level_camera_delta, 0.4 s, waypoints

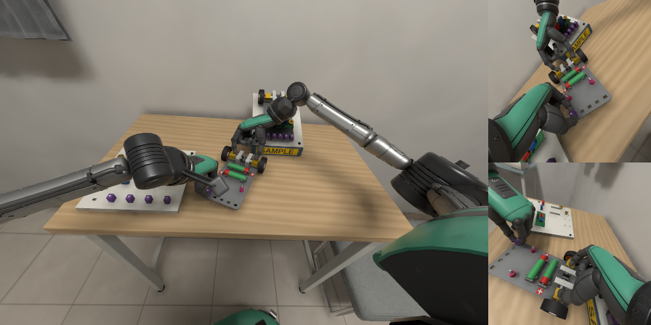R 30 352 414, -12 94 -31, -93 0 36, 35, tips 15 12 124, 15 82 125, 6 43 75, -10 40 66, -21 39 59. L -68 370 279, 1 100 3, -37 3 -93, 1, tips 16 -35 124, 17 -57 125, 7 -45 62, -10 -43 56, -22 -41 51. Base. Head -24 34. Camera 1254, 5 69 72, 100 -7 0

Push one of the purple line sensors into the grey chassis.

R499511501500500501499t497501500i500500501m500500500r500501500l500500500 L500497502499500501499t504475490i504524489m500500500r500501500l500500500 B500500500 E501500
